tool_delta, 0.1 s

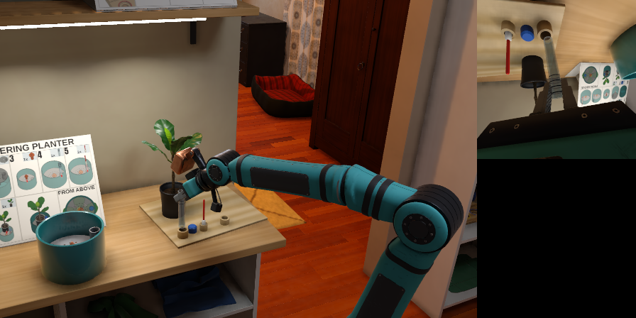R -140 776 1374, -59 67 45, -61 0 -79, 20. Camera 1779, 2 42 91, 100 -4 0

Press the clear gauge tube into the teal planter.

R456540471495499495490
